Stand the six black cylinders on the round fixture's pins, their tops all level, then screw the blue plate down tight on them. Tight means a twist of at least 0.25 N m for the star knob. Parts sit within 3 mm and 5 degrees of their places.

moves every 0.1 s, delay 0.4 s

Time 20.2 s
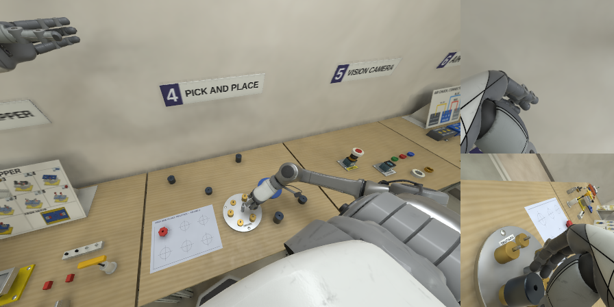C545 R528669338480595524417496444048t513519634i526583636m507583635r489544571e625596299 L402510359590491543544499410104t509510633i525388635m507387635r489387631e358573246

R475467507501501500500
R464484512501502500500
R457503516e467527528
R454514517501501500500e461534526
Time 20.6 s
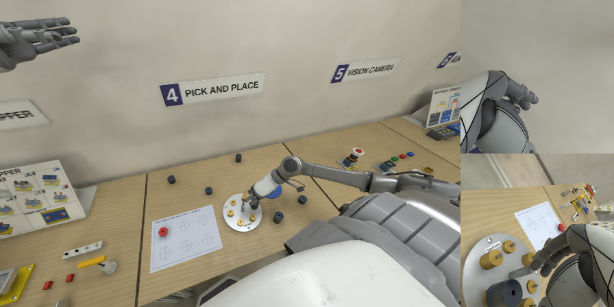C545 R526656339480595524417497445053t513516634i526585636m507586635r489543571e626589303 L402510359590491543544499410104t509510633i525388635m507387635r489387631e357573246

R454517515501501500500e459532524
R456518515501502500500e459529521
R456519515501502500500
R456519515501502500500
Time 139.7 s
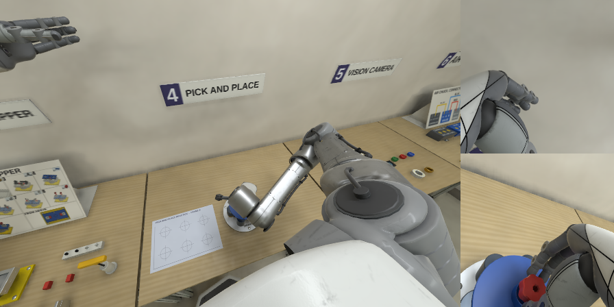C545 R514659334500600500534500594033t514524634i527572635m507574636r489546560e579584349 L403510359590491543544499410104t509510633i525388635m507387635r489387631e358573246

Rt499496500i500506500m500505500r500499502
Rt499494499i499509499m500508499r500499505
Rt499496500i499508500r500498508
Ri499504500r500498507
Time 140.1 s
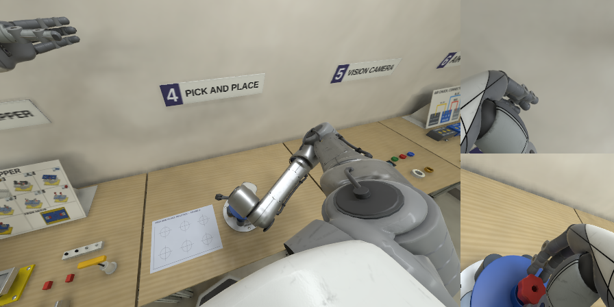C545 R514659334501600500535500594037t514522634i527575636m506575636r489546560e578584349 L403510359590491543544499410104t509510633i525388635m507387635r489387631e358573246

Rt500501500r500499505
Rt500501500m500501500r500500503
R500496499t500497500i500504500m500504500r500500502
R500492499501499500500t499493500i500507500m500507500
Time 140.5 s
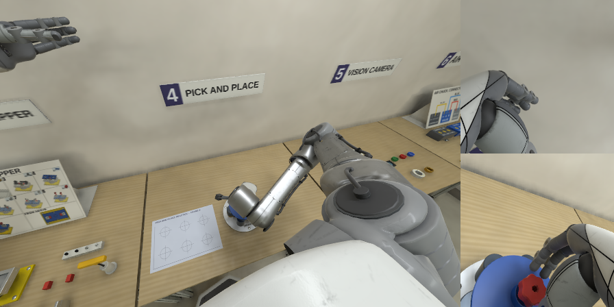C545 R514659334500600500535500594051t513517634i526584635m506583635r489544568e578584349 L403510359590491543544499410104t509510633i525388635m507387635r489387631e358573246

R500487500502497501500m500507500e507501496
R498485500503494502500e520520482
R500484502504493501500e535544461
R504482513506492501500e535530466
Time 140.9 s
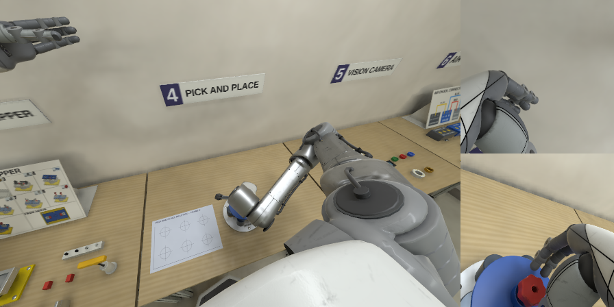C545 R513658334500600500534500594057t513514634i526588635m507587635r489544571e578584349 L403510359590491543544499410104t509510633i525388635m507387635r489387631e358573246

R506481525508489501500e528493488
R503481533509486502500
R501481535509486502500
R501482533508487503500
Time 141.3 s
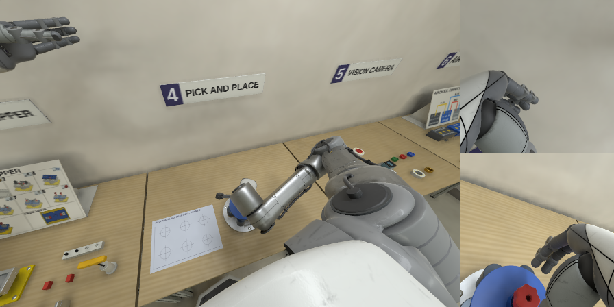C545 R513651337499600505525496597064t512511634i526591635m507591635r489544571e590595338 L403510359590491543543499410104t509510633i525388635m507387635r489387631e358573246

R502483529508488503500
R502485524507489502500
R502488519505491502500
R501492514504494502500e508481500
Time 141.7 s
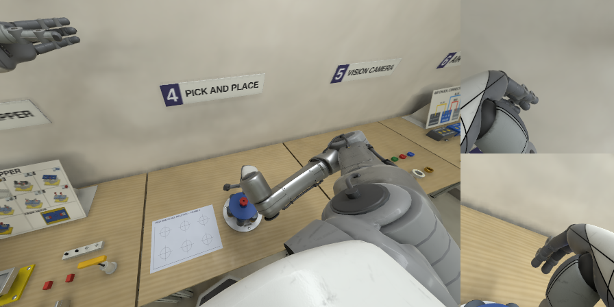C545 R514644351495599516506485599064t512511634i526591635m507591635r489544571e599581339 L402511359590491543544499410104t509510633i525388635m507387635r489387631e358573245

R501494510503496501500e505487500
hold
R500498501
hold
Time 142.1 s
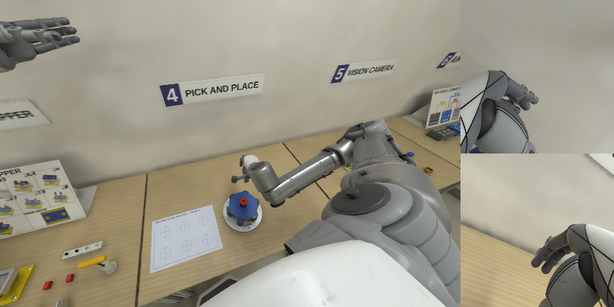C545 R514639360490597522494477597064t512511634i526591635m507591635r489544571e604572338 L403510359590491544544499410104t509510633i525388635m507387635r489387631e358573246

hold
hold
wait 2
R499500498
hold
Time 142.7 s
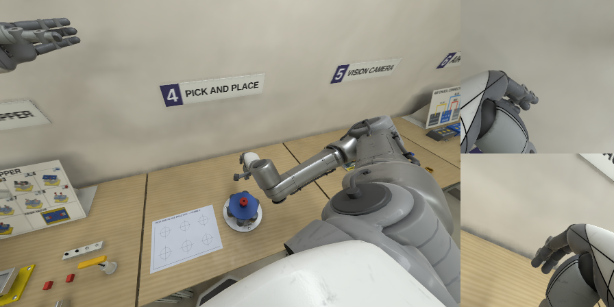C545 R514638362489597523493476597064t512511634i526591635m507591635r489544571e605571338 L403511359590491543544499410104t509510633i525388635m507387635r489387631e358573246

hold
hold
hold
hold
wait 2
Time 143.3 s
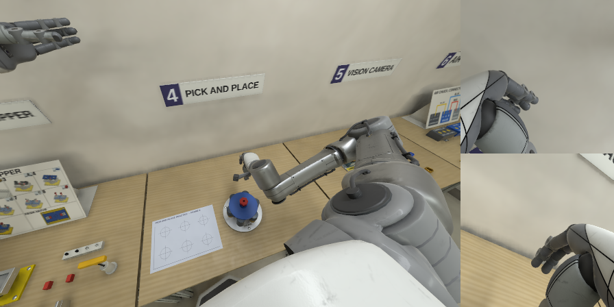C545 R514638362489597523493476597064t512511634i526591635m507591635r489544571e605571338 L403511359590491543544499410104t509510633i525388635m507387635r489387631e358573246

hold
hold
hold
hold
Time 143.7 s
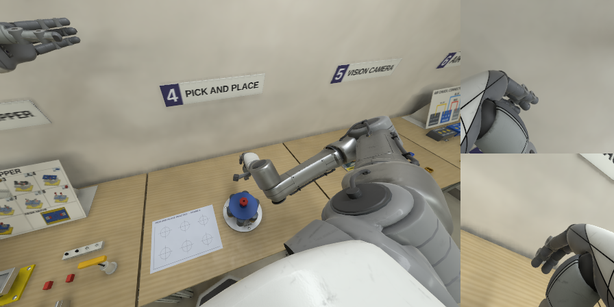C545 R514638362489597523493476597064t512511634i526591635m507591635r489544571e605571338 L403511359590491543544499410104t509510633i525388635m507387635r489387631e358573246

hold
hold
hold
hold
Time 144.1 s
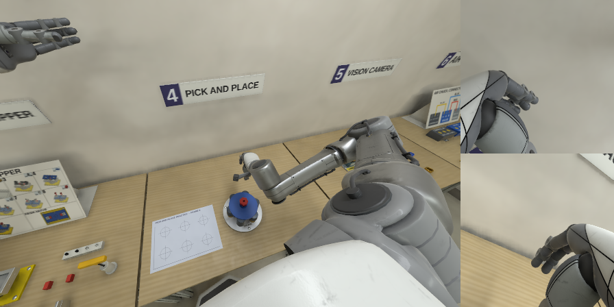C545 R514638362489597523493476597064t512511634i526591635m507591635r489544571e605571338 L403511359590491543544499410104t509510633i525388635m507387635r489387631e358573246

done
